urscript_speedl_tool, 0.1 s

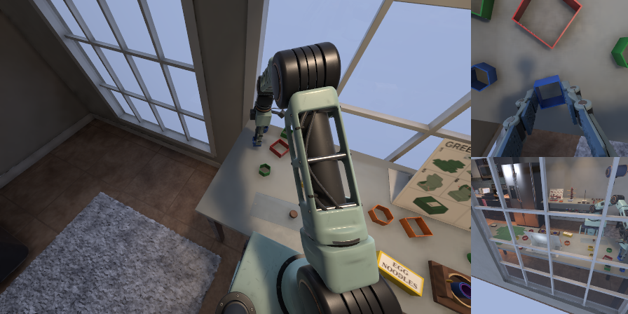R 112 641 564, -1 100 -1, 2 -1 -100, 40. Base. Camera 710, 0 82 57, 100 0 0

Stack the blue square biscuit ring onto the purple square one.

speedl(in_tool([0.140, 0.131, -0.111, 0.01, 0.01, 0.09]), a=5)
rq_move(199)
set_base([0.000, 0.000, 0.00])
